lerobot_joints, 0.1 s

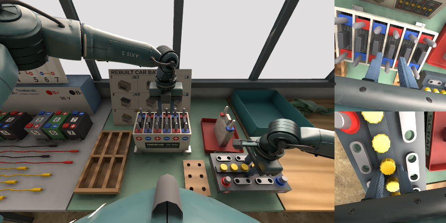R joints 76 76 -100 129 -109 74 -35, 319 -299 81, 0 0 -100, 100 1 0, 26. L joints 111 7 -119 80 -63 69 62, 492 4 205, 1 0 -100, 0 -100 0, 31. Torso joints 432. Base. Head 0 43. Camera 113 -1 565, 73 0 -69, 0 -100 0
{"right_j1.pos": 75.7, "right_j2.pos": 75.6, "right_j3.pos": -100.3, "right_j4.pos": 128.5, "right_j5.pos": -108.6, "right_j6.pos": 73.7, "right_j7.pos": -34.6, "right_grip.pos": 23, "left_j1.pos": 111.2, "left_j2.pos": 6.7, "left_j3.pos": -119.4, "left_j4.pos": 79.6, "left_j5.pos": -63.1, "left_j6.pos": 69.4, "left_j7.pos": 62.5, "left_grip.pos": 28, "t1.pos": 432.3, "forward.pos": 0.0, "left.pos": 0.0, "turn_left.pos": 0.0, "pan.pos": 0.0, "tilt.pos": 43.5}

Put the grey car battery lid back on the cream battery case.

{"right_j1.pos": 80.9, "right_j2.pos": 78.0, "right_j3.pos": -95.1, "right_j4.pos": 132.1, "right_j5.pos": -101.3, "right_j6.pos": 80.9, "right_j7.pos": -35.5, "right_grip.pos": 0, "left_j1.pos": 114.6, "left_j2.pos": 12.3, "left_j3.pos": -118.6, "left_j4.pos": 83.0, "left_j5.pos": -62.2, "left_j6.pos": 72.2, "left_j7.pos": 60.3, "left_grip.pos": 28, "t1.pos": 432.7, "forward.pos": -0.1, "left.pos": 0.1, "turn_left.pos": 0.0, "pan.pos": -0.1, "tilt.pos": 43.4}
